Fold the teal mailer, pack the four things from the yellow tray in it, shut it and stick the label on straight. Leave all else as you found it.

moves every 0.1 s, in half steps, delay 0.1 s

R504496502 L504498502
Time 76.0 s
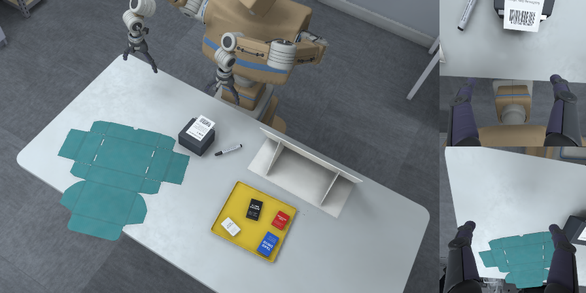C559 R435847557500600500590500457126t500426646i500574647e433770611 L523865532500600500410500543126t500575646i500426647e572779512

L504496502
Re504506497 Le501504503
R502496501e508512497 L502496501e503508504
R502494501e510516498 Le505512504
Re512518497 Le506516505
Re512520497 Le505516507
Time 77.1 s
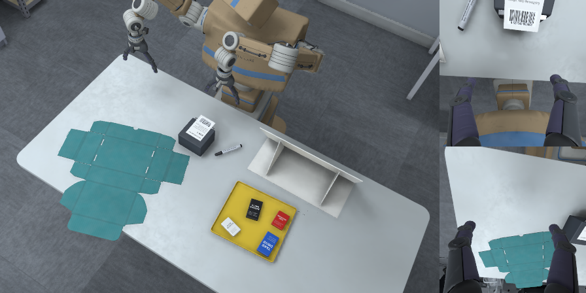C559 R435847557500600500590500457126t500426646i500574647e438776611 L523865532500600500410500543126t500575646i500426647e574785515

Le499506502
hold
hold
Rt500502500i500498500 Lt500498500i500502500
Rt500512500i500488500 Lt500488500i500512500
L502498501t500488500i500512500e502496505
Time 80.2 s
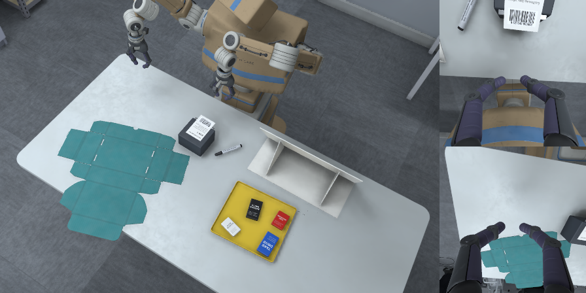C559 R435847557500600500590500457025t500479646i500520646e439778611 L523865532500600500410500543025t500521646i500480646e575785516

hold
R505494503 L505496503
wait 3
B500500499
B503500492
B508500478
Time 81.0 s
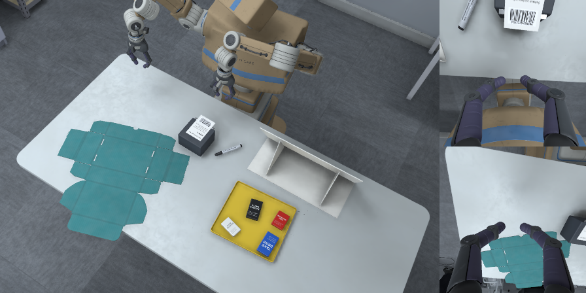C559 R435846557500600500590500457025t500479646i500520646e439777612 L523864532500600500410500543025t500521646i500480646e574785515

B513499464
B517498451
B521498440
B523498433
B525497427
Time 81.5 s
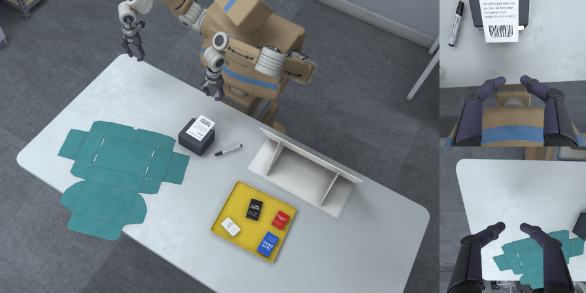C559 R426846571500600500582500442025t500479646i500520646e439777625 L508864532500600500418500558025t500521646i500480646e554785505

B526497427
B526497427
B523498432
B521498438
B518498449
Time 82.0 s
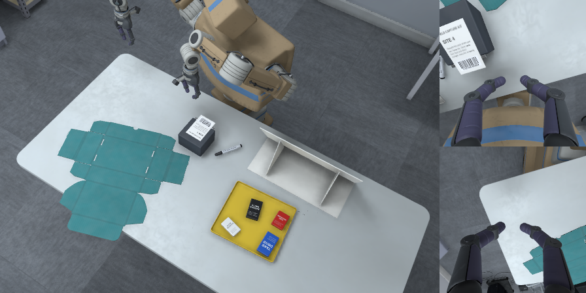C559 R417847592501600500566500424025t500479646i500520646e442777641 L487865535500600500435500576025t500521646i500480646e528785499

B514499460
B508500476
hold
hold
hold
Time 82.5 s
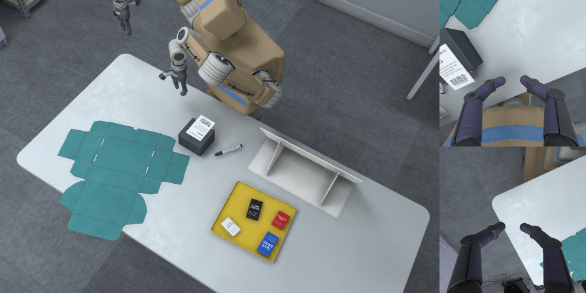C559 R415846604500600500556500417025t500479646i500520646e446777649 L477864538500600500445500583025t500521646i500480646e514785497

hold
hold
R497504474502476505500 L498500481502502505500e509496482
R494510448502452510500 L494502462503504508500e520490463
R492514434503440512500 L492502443506506512500e525494448
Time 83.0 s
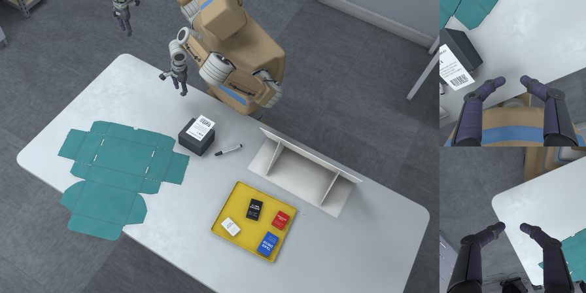C559 R414847601498600501565502424025t500479646i500520646e445777645 L477865536498600501445498584025t500521646i500480646e516784494

R489516430503436512500 L489504435506506516500
R488516432503434512500 L488506432506506516500
R488516432503436512500 L486506431506508516500
R490516433502436514500 L487504430506508516500e528524427
R489516435500436513500e484512459 L487506430505508518500
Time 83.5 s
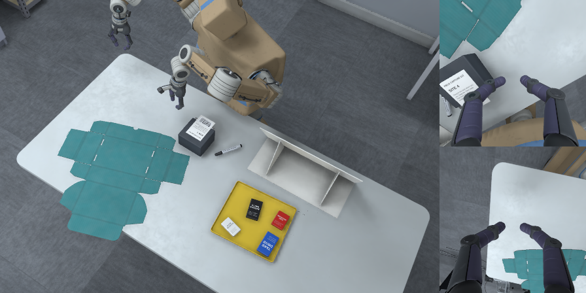C559 R410853582487599500596512473025t500479646i500520646e443776631 L472867519485599507452487587025t500521646i500480646e524786475

R489516435501436512500e477520460 L487506430505508518500
R488516432503434512500e479522456 L486506429505506518500
R488516432504436515500 L486506429504504515500
R488516432504438515500e489516455 L486506431499504515500
R489518430505436518500e488520452 L485504430495502515500
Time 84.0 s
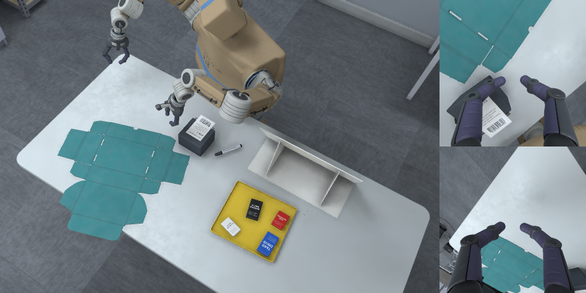C559 R406858564478597493592523532025t500479646i500520646e439780620 L467869499471595512460476588025t500521646i500480646e534793460

R488518432507438519500 L486504431494500513500
R486518431507436519500 L485506430494500513500
R486518431505438518500 L486506431494500513500
R486518431505438518500e490528457 L486506431493500514500
R486518433507438519500 L486506433495502515500
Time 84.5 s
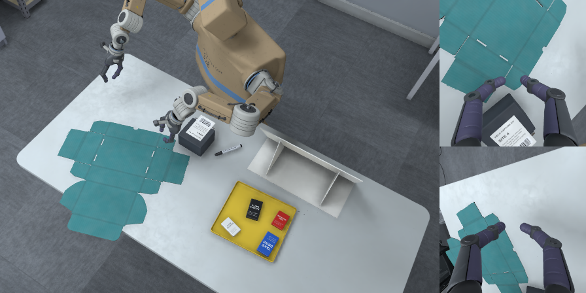C559 R402863545470594483554532578025t500479646i500520646e438785608 L463871480460591508464476590025t500521646i500480646e541798452

R485520435507436519500e490532460 L485512435495502515500
R486524438507438519500e489536463 L487518436493500514500
R487532440506438520500e489538463 L486526438489498510500
R488538443507438523500e487542467 L486530442485496508500
R489546448506440525500e486544469 L488536447485494508500
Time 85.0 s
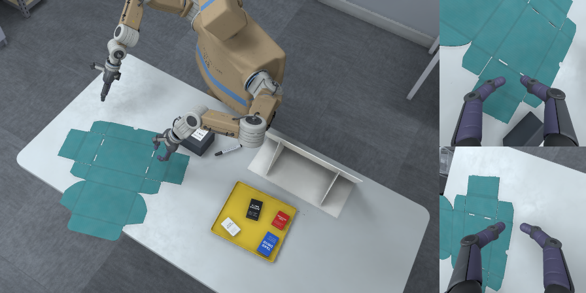C559 R397871527467590471497529596025t500479646i500520646e435794598 L458876462450586502467478592025t500521646i500480646e546805448

R491550449505440527500e484548472 L488540452486494506500
R490552451506442529500e483554476 L490540457486496506500
R489556455506442529500e480564477 L491536464486498506500
R490550460504448524500e485558481 L494530471488496506500
R491540467503456521500e487552485 L496522476492496503500
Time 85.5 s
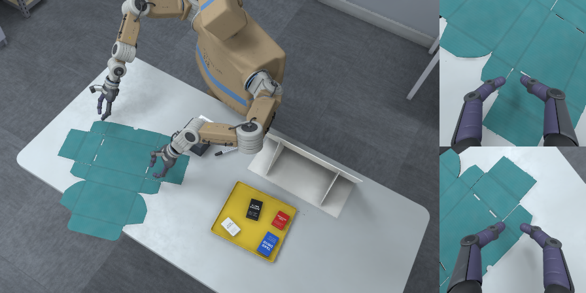C559 R394885512465584458442515580025t500479646i500520646e431807592 L455887450445583490464488593025t500521646i500480646e544812446

R495522482502474514500e493534492 L497510488495498502500
hold
hold
R501496503498500499500
hold
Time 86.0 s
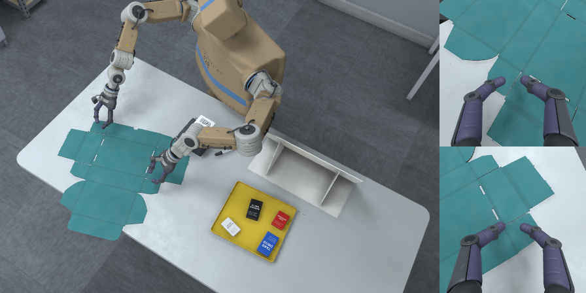C559 R393890508466582454429509570025t500479646i500520646e430811591 L454890447444582486463490592025t500521646i500480646e544813445

hold
hold
R499496506 L500496504
R498496508 L497496505
hold
hold
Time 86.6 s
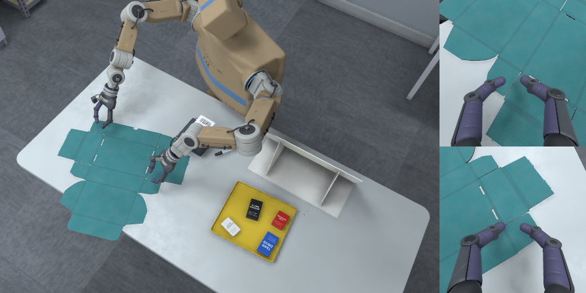C559 R393890509466582454429510570025t500479646i500520646e430811592 L454890447444582486463490592025t500521646i500480646e543813446

R501498503
hold
R501504503 L501502503
R498524499 L500524500
R496542498 L498542499
R496546500 L496542498
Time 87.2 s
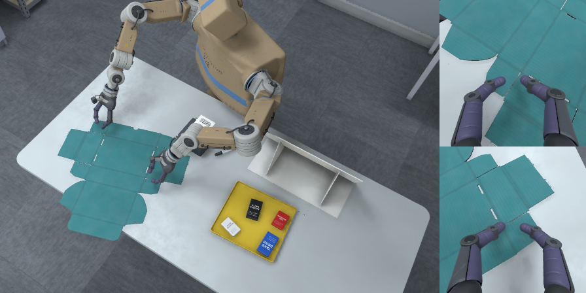C559 R392893508466582454429510570025t500479646i500520646e430815590 L454894447444582486463490592025t500521646i500480646e542816445

R497532501 L498530499
R499514502 L502514501
hold
hold
R505504507 L498504504
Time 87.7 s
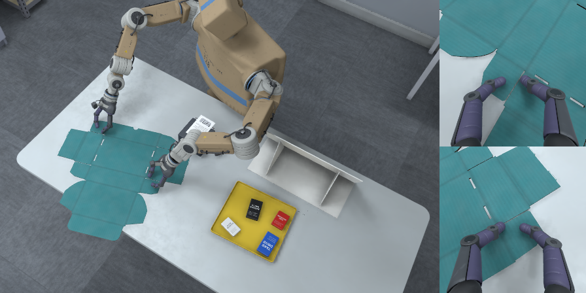C559 R391899508465582454429509570024t500479646i500519646e429817590 L453898446444582486463490592024t500521646i500480646e541818445

R508504515i500502502 L495502502
R514502527e485504522 L486502502i500498502
R519502538i500503502e480502532 L475502501
R525504545e480496541 L464502501i500497503
R530504552i500504502 L457502502
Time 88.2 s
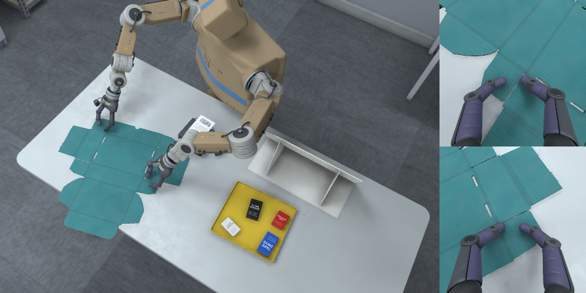C559 R394899512465581453429509570023t500479646i500519646e427817595 L450899446444582486463491592024t500521646i500481646e539818446

R537504558 L450502503i500496503
R538504558i500505502 L445502504i500495502
R539504557 L441504507i500495502
R541504553 L438504508i500495502
R543504549i500506502 L435504511i500495502
